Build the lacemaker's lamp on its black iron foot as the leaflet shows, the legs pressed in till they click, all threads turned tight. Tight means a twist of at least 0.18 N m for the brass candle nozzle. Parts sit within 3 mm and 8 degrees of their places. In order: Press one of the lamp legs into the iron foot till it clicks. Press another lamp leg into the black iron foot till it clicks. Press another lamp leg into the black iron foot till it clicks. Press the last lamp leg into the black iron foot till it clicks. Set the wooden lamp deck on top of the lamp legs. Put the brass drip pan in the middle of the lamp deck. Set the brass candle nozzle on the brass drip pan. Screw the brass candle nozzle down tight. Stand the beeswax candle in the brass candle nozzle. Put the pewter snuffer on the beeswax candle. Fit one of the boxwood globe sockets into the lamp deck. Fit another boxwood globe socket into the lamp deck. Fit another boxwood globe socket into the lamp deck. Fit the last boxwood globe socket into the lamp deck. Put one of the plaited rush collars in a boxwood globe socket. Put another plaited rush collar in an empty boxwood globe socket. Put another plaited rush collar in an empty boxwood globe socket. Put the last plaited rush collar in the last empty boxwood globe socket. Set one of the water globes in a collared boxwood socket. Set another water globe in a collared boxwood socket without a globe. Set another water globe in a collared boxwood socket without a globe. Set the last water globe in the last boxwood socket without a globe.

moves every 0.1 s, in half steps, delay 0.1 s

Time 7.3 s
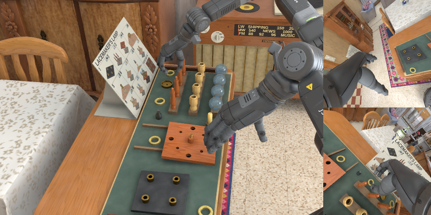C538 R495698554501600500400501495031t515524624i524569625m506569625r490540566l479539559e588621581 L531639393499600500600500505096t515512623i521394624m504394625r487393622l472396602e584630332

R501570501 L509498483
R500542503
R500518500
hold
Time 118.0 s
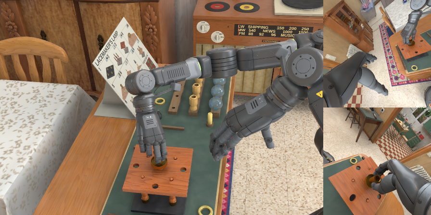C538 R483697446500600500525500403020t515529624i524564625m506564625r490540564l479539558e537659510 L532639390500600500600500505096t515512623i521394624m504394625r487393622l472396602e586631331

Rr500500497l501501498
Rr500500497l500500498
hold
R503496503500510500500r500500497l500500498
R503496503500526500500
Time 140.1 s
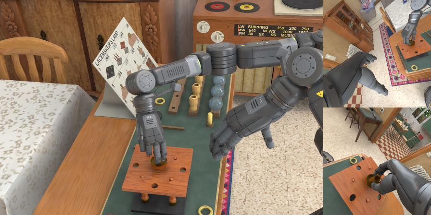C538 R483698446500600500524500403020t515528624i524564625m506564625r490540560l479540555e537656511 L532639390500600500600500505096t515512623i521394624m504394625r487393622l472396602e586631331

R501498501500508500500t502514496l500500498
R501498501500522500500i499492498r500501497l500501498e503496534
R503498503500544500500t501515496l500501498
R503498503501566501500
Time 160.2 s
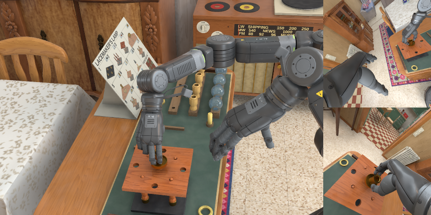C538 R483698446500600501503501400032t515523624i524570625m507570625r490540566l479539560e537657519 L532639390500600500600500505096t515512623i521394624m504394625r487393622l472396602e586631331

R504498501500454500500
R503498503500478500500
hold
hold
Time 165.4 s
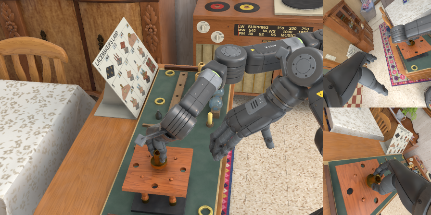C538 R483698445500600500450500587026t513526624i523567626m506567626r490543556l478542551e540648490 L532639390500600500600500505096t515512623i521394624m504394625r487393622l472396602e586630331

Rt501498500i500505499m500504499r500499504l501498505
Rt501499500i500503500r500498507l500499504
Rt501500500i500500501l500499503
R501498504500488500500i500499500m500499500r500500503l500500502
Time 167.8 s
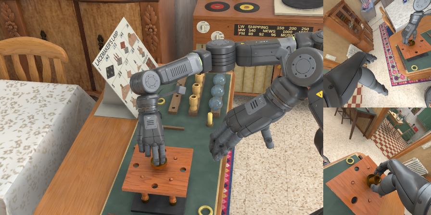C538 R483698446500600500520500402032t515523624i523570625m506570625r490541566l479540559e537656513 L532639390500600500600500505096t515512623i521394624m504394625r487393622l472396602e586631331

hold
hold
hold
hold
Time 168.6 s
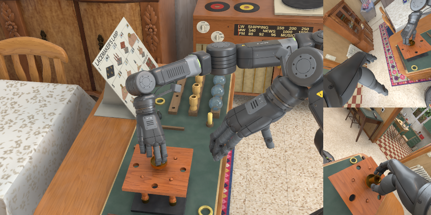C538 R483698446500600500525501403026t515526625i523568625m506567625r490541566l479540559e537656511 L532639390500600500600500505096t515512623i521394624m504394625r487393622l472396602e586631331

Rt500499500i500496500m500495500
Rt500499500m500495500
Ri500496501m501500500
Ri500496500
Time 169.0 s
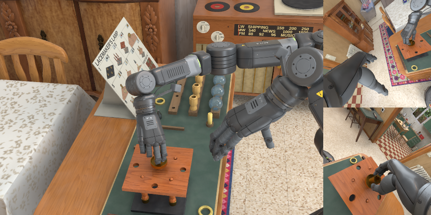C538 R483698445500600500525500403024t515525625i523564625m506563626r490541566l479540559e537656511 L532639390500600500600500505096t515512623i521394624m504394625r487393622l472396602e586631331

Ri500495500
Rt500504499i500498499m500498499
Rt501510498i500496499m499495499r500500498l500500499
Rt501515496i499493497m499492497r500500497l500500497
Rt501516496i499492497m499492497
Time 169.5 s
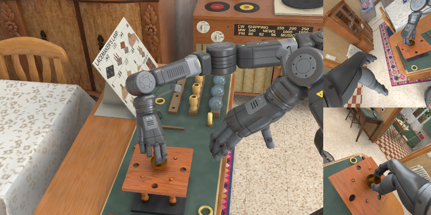C538 R483698446500600500525500403021t515527624i524563626m506563625r490541565l479540558e537656511 L532639390500600500600500505096t515512623i521394624m504394625r487393622l472396602e586631331

Rt501512497i499493498m500494498r500500497
Rr500500497l501500498
Rl501501498
Rr500500497l501501498
R503498503500510500500t500512497l500500498
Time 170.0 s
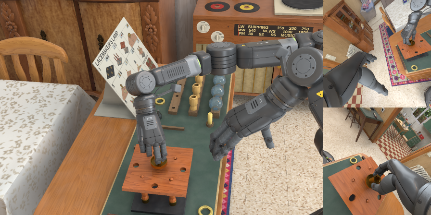C538 R483698446500600500525500403021t515527624i524562625m506563625r490541561l479540555e537656511 L532639390500600500600500505096t515512623i521394624m504394625r487393622l472396602e586631331

R503498503500528500500r500500497l500500498
R501498504500552500500
R501498504500574500500r500501498l500501498
R501498504500586500500e511482579
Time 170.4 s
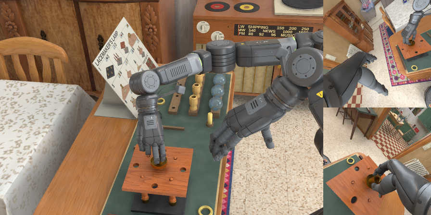C538 R483698446500600501502501400020t513528624i524562625m506563625r490541558l479540553e537657522 L532639390500600500600500505096t515512623i521394624m504394625r487393622l472396602e586631331

R503498503500592500500t503513497i498493498m500493497r499501498
R503498503500592500500t504515496i498492497m500492496r499501499l500501499
R503498503499590501500t504517495i498491497m500491496
R503498503499590501500r500502499e501472501
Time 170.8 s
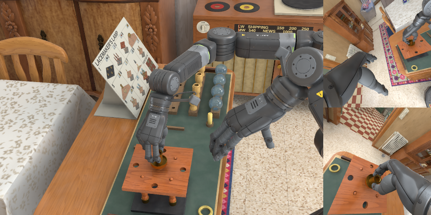C538 R483698446501600501444501417020t513528624i524562625m507563625r490542557l478542551e539650531 L532639390500600500600500505096t515512623i521394624m504394625r487393622l472396602e586631331

R503498503501592501500
R503498500503600500500t504516496
R501498501503608500500
R501498501501614501500e490482419
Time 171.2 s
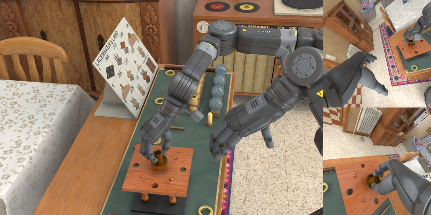C538 R483698446501600500406501467019t514528624i524562625m507563625r490543556l478542551e538646525 L532639390500600500600500505096t515512623i521394624m504394625r487393622l472396602e586630330

R501498501501616501500
R503498500503618500500
R504498501501614499500e502504383
R504498501501604499500t505517495
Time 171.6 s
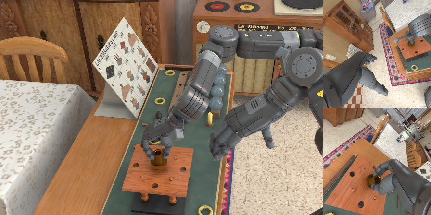C538 R483698446501600499409501542020t514528624i524562625m507563625r490543556l478542551e537645506 L532639390500600500600500505096t515512623i521394624m504394625r487393622l472396602e586630331

R504498501503588500500
R504498501503570500500
R506498500501548499500
R504498501501524499500
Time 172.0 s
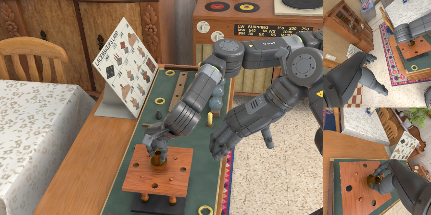C538 R483698446500600500445501583019t514528624i524562625m507563625r490543556l478542551e539647491 L532639390500600500600500505096t515512623i521394624m504394625r487393622l472396602e586630331

hold
hold
Rt504511498i498493498m499494498
Rt503509498i499494498m499495498
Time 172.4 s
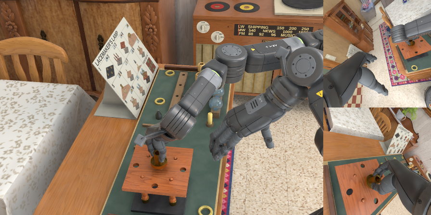C538 R483698446501600500450500587020t515528624i524562625m507563625r490543556l478542551e540648489 L532639390500600500600500505096t515512623i521394624m504394625r487393622l472396602e586630331

Rt501503499i500498499m500498499
Rt499500500i501500500m501500500
Rt500499500i500501500m501501500
Rt500498500i499501500m500502500
Rt500498500i499502500m500502500
Rt500496500i500505500m500505500r500499501l500500501
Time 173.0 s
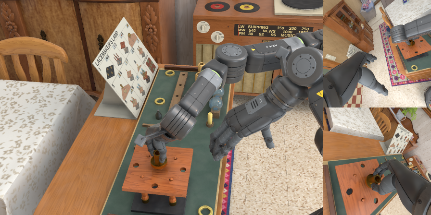C538 R483698446501600500450500587025t515526624i524565626m507566625r490543556l478542551e540648489 L532639390500600500600500505096t515512623i521394624m504394625r487393622l472396602e586630331

Rt500497500i500506500m500505500r500498503l500498504
Rr500497505l500499503
Ri500502500r500498506l500499504
R503496503499498501500
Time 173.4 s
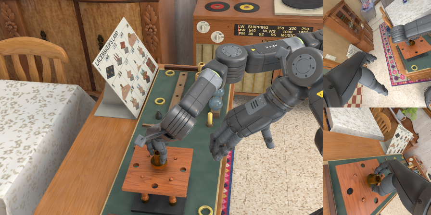C538 R483698446501600500450500587033t515523624i524571626m507571625r490540561l478541554e540648489 L532639390500600500600500505096t515512623i521394624m504394625r487393622l472396602e586630331

R503496503499484501500i500499500m500499500l501498504
R501496501500466500500r500500502e490490535
R500498503500442500500t500501500r500500502l501499503
R501498504500422500500r500500502
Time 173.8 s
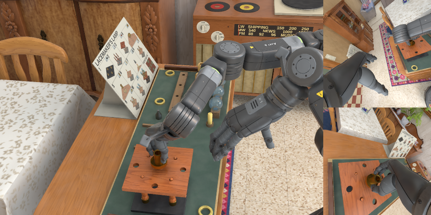C538 R483698445501600500433500574032t515523624i524570626m507570625r490540564l479539558e538646496 L532639390500600500600500505096t515512623i521394624m504394625r487393622l472396602e586630331

R503498506500404500500r500500502e490488600
R503498503499392499500
R503498503499386499500e501496606
R501496501497386500500
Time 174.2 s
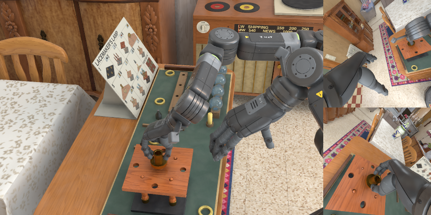C538 R483698446501600501401501515031t515524624i524570626m507570625r490540566l479539559e537645516 L532639391500600500600500505096t515512623i521394624m504394625r487393622l472396602e586631331

R501498501497388500500e510510586 Le500500500
R501500501497390500500
R501496501497396500500e508512551
R500496503497404500500
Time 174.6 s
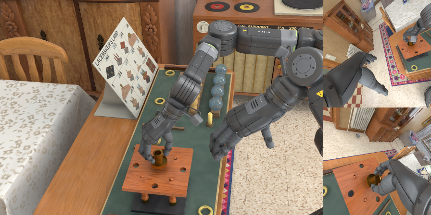C538 R483698446501600501417501444031t515524624i524570626m507570625r490540566l479539559e539647530 L532639390500600500600500505096t515512623i521394624m504394625r487393622l472396602e586631331

R500496503497410500500
R500498503497412500500
R501498501497412500500
R501500501499410501500
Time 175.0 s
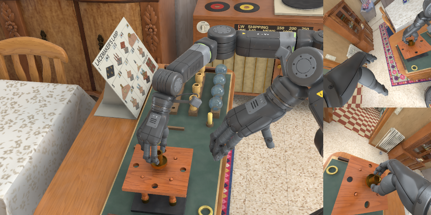C538 R483698446500600501463501407031t515524624i524570626m507570625r490540566l479539559e538654529 L532639390500600500600500505096t515512623i521394624m504394625r487393622l472396602e586631331

R501498501499408501500
R501498501499418501500
R504498501500434500500
R503498503500460500500
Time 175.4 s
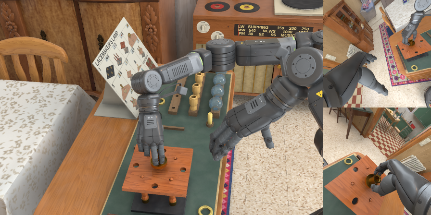C538 R483698446500600500516500401031t515524624i524570626m507570625r490540566l479539559e537657515 L532639390500600500600500505096t515512623i521394624m504394625r487393622l472396602e586631331

R503496503500482500500
hold
hold
hold
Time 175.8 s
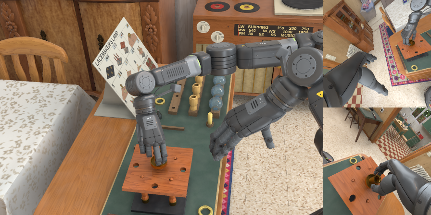C538 R483698446500600500524500403031t515524624i524570626m507570625r490540566l479539559e537656511 L532639390500600500600500505096t515512623i521394624m504394625r487393622l472396602e586631331

Rt500503500i500496500m500496500
Rt500505500i500494500m500495500
Rm500495500
R503498503t500504500i500494500m500495500
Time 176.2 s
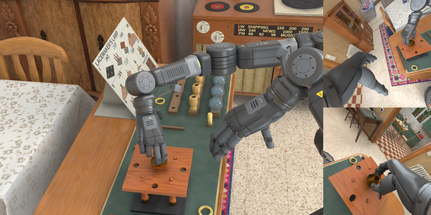C538 R483698446500600500524500403024t515526624i524565626m507565625r490540566l479539559e537656511 L532639390500600500600500505096t515512623i521394624m504394625r487393622l472396602e586631331

Rt500499500i500494500m500495500
Rt500502500i499498500m500499500
Rt501509498i499497498m499497498r500500499l500500499
Rt502517496i498495498m499495497r500500497l500500497
Rt502519494i499492497m499493496l501500497
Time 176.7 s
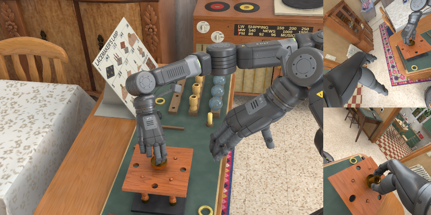C538 R483698446500600500524500403021t515527625i524563626m506564625r490540565l479539559e537656511 L532639390500600500600500505096t515512623i521394624m504394625r487393622l472396602e586631331

Rt502517495m500492497r500500497
Rt502517495i499490497m500491497r500500497l501501498
Rl500500498
R504498501500504500500r500500497l500500498e500492506
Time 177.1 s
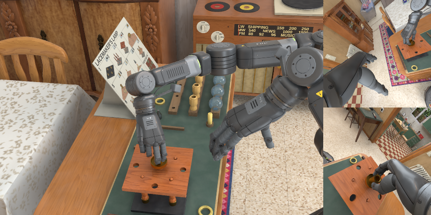C538 R483698446500600500524500403019t515529624i524563625m506563625r490540562l479540555e537656511 L532639390500600500600500505096t515512623i521394624m504394625r487393622l472396602e586631331

R503498503500518500500r500500497l500500498
R501498501500538500500
R503498503501562501500r500501498l500501498
R503498503500580503500
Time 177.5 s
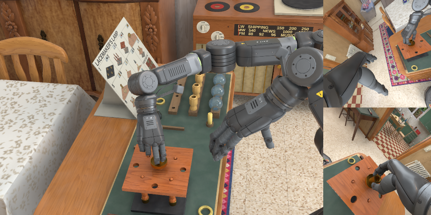C538 R483698446500600501508501400019t515528624i524562625m506563625r490540559l479540553e537656520 L532639390500600500600500505096t515512623i521394624m504394625r487393622l472396602e586631331

R503498503499588501500e510474572
R501498504497590500500r499501499l500501499
R503498503499590499500
R503498503500590500500e503476511 Le500498500
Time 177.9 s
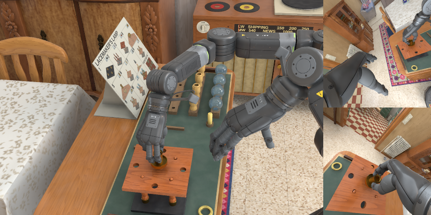C538 R483698446500600500452500412019t515529624i525563625m506563625r490541557l478541552e539650531 L532639390500600500600500505096t515512623i521394624m504394625r487393622l472396602e586631331

R501498501500590500500r500501499l500501499e499504493
R501498501500596500500
R501498501500604500500
R501498501501612499500
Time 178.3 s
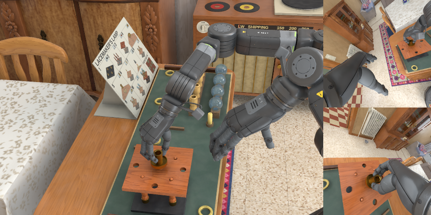C538 R483698446500600500410500457019t515529624i525563625m506563625r490542556l478542551e538649527 L532639390500600500600500505096t515512623i521394624m504394625r487393622l472396602e586631331

R501498501501614499500
R503498503503618500500
R503498503503618500500e499490385
R503498503503610500500
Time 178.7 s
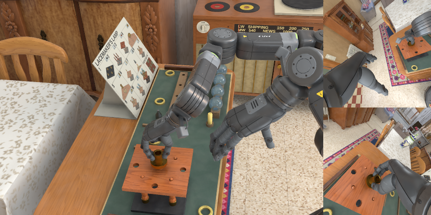C538 R483698446500600499405500531019t515528624i525563625m506563625r490542556l478542551e537648510 L532639390500600500600500505096t515512623i521394624m504394625r487393622l472396602e586631331

R503496503501602499500
R504498501501582499500
R506498503501562499500
R506498503501536499500
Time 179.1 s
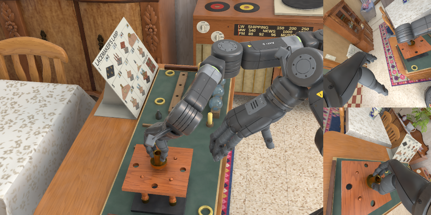C538 R482698446500600500441500581019t513528624i524562625m506564625r490542556l478542551e539649492 L532639390500600500600500505096t515512623i521394624m504394625r487393622l472396602e586630331

hold
R506498503500504500500
hold
hold
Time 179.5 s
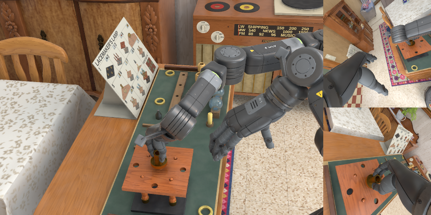C538 R483698446500600500450500587019t513529624i525562625m506564625r490542556l478542551e540649490 L532639390500600500600500505096t515512623i521394624m504394625r487393622l472396602e586630331

Rt503511498i498495499m500494498
Rt500502500i500499500m500499500
Rt500499500i500501500m500501500
Rt500499500i500501500m500501500
Rt500498500i500502500m500502500
Rt500498500i500502500m500502500
Rt501495499i500506499m500505499r500499502l500499502
Rt501497499i499506499r500499504l500499503
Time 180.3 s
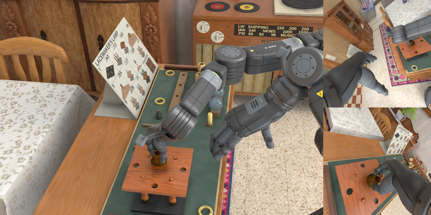C538 R483698446500600500450500587026t513525625i525566626m507567626r490542556l478542551e540649490 L532639390500600500600500505096t515512623i521394624m504394625r487393622l472396602e586630331

Rt502498500i499504500l501498506
Ri499501500r500499506l501499503
R501498501500496500500
R501496501500482500500r500500504l500500502e496492516
